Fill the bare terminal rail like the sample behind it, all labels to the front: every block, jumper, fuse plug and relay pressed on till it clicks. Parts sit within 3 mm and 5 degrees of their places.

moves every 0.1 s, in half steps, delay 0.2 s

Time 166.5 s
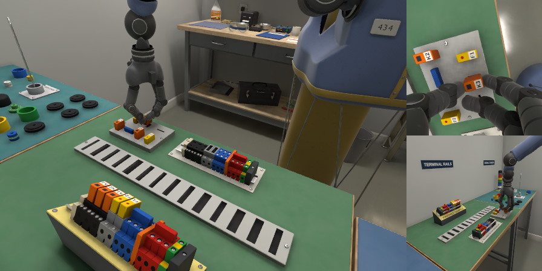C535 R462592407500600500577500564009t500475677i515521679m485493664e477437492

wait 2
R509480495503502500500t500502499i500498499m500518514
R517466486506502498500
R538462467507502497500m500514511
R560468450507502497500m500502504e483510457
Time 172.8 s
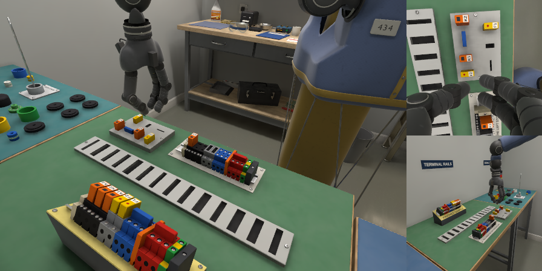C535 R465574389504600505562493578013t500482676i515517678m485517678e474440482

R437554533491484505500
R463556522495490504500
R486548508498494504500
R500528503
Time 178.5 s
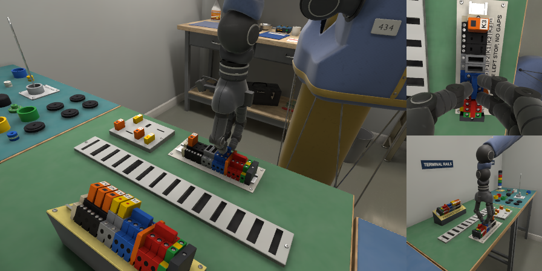C535 R519586365502600502553498585004t500487676i515513678m485513678e473439442

R503504500
R503502500
R503500500
hold
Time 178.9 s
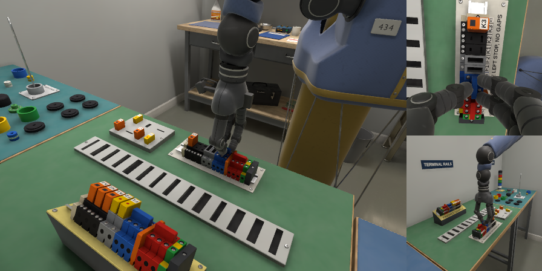C535 R519587365502600502553497585004t500487676i515513678m485513678e473439442

hold
Rt500509496
Rt500504499i500496499m500496499
Rt500499500i500501500m500501500
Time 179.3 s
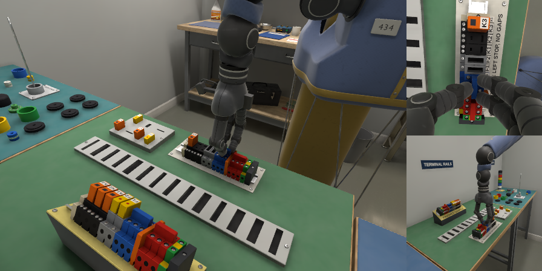C535 R519587365502600502553497585004t500487676i515513678m485513678e473440441

Rt500498500i500502500m500502500
Rt500497500i500503500m500503500
Rt500497500i500504500m500504500
Rt500493500i500507500m500507500
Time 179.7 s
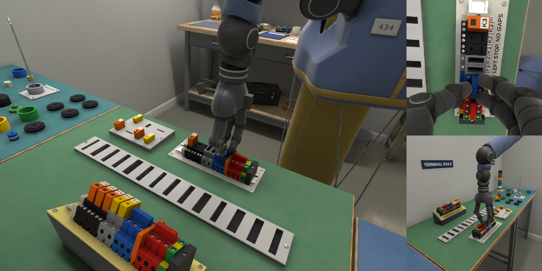C535 R519587365502600502553498585008t500484677i515515678m485515678e473440441

hold
Rt500495500
hold
hold
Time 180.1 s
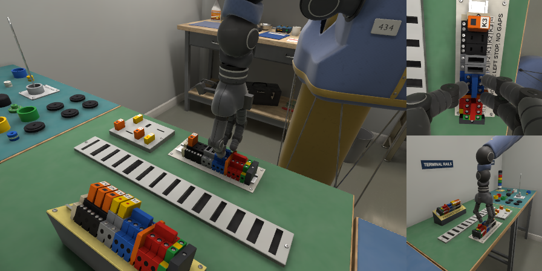C535 R519587365502600502552498585020t500478677i515521678m485521678e473440441

R503492503
R503484503498500501500
R504478505497498503500
R505476506497498503500
R510482512
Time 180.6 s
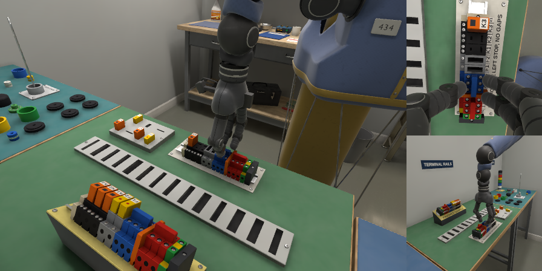C535 R519586365502600501552498585023t500477677i515522678m485522678e473439443

R515488522
R516498523
R512502518
R509508511
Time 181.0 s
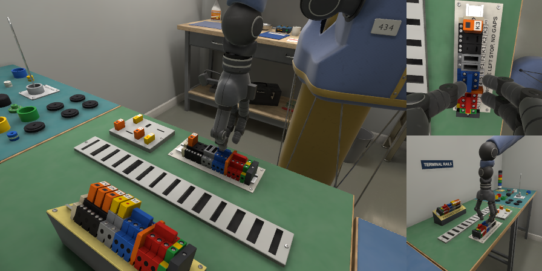C535 R520583367501600500552500586023t500477677i515522678m485522678e473438447

R505510503
R503510500
R504512502
R503514503
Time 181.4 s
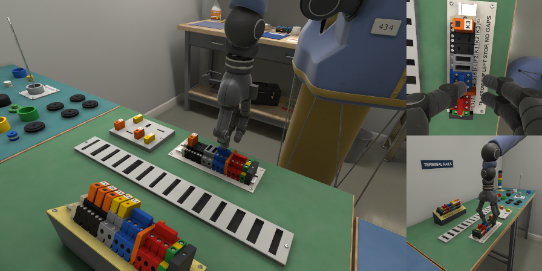C535 R522584370501600500552500586022t500477676i515522678m485522678e473439447

R503516503t500498501
hold
Rt500497502
hold
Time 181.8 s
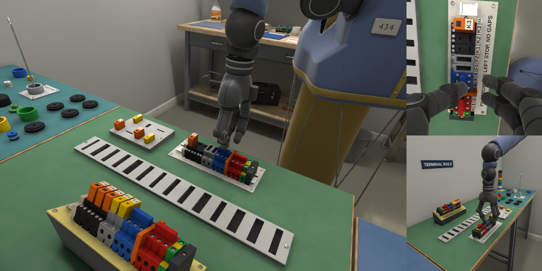C535 R521585369500600498552501586021t500478675i515522678m485522678e472440447

Rt500496503
Rt500493503i500502500m500502500
R502492506t500486503i500508500m500507500
R496460508t500484503
R473444514502502499500t500489501
R446446525502506499500t500500499
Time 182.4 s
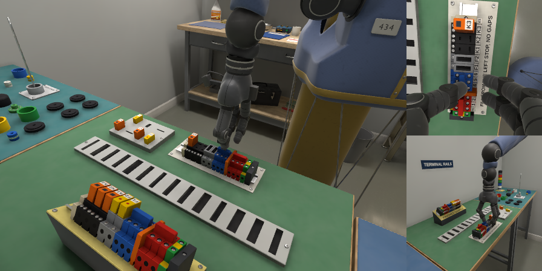C535 R521585370500600499552501586027t500474677i515524678m485524678e472440448

R425466534502510499500t500504499
R416486536501510502500e493524580
R411496536501512502500e503506567
R408496538503512503500e506502565
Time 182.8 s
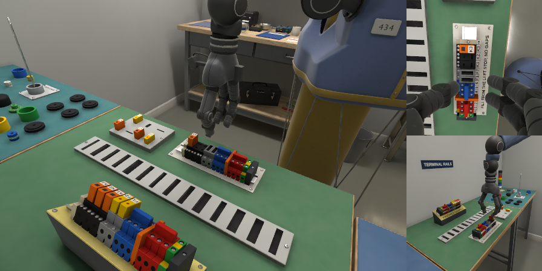C535 R511575374502600499555500584040t500466677i515530678m485529678e471442465

R407496541503512503500e506506562
R407498541501512502500e508504555
R406496539500512503500
R404496541500512503500
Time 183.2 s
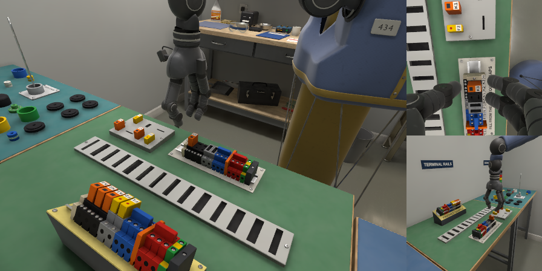C535 R491575381502600499562499579039t500468677i515530678m485529678e472443479

R407498541501512502500
R409498540503512503500
R406500539503512503500
R407506541500512503500
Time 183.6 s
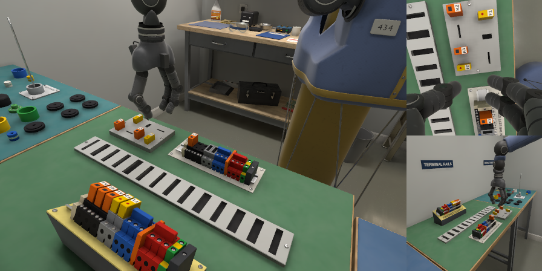C535 R471575389502600499568499573039t500468677i515530678m485529678e474442489

R413516539500512503500
R419528537500512503500
R439538526501508502500
R466542515501504502500
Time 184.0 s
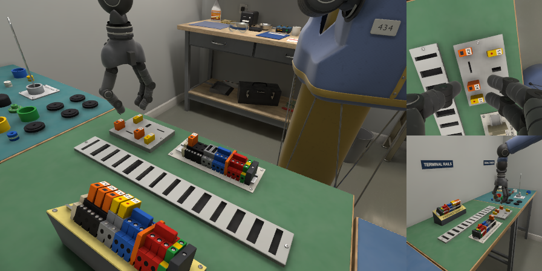C535 R450577397501600499575499567039t500468677i515530678m485529678e475441493

R489532506
R500514503
hold
hold
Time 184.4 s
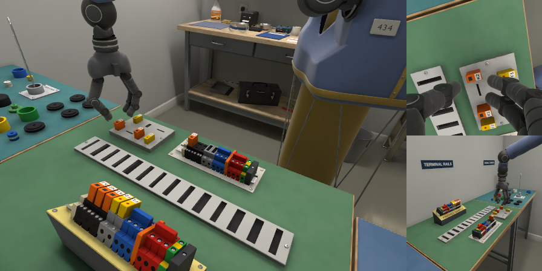C535 R441586401501600500577499564039t500468677i515530678m485529678e473446492

hold
R503514500
R506532501
R504538502
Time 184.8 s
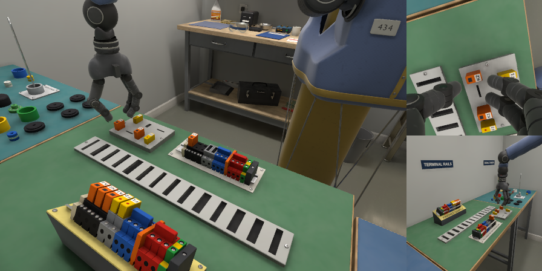C535 R441586401501600500577499564039t500468677i515530678m485529678e473446492

R501530502
R503514500
hold
hold
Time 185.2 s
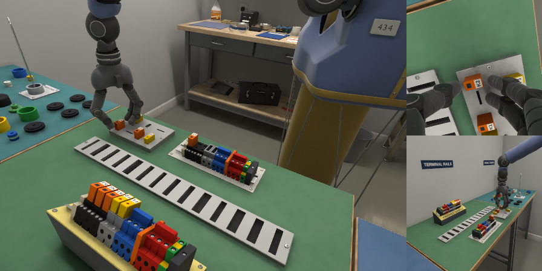C535 R441594401501600500577499564039t500468677i515530678m485529678e471451491

hold
Rt500508500i500491500m500489500
Rm500471490
Rm500471489
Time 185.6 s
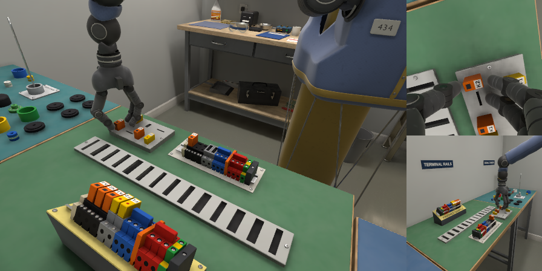C535 R442595401501600500577499564038t500468677i515530678m485529678e470451491

Rm500474487
Rt500502499i500496499m500486492
Rt500503498i500494498
Rt500504498i500492497
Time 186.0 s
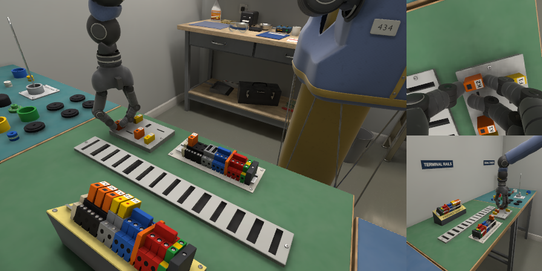C535 R442595401501600500577499564013t500475677i515523679m485498667e470451491

Rt500505498i500491497
Ri500490496
Rt500506499i500489497
hold
